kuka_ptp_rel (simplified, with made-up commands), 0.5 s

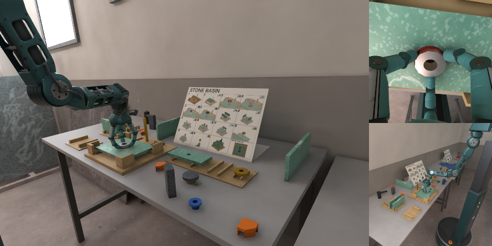R joints -36 11 76 35 -63 119, 375 288 60, 1 2 -100, -4 -100 -2, 50, tips 0 -33 152, 28 16 153, -30 17 152. Torso joints 831. Base. Camera 224 -661 383, 42 87 -26, 89 -45 -7

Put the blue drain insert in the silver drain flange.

GRIP(64.9)
SET_thumb({thumb_x 0.0, thumb_y -7.2, thumb_z 0.1})
SET_index({index_x 7.7, index_y 4.0, index_z 0.4})
SET_middle({middle_x -6.6, middle_y 3.5, middle_z 0.0})
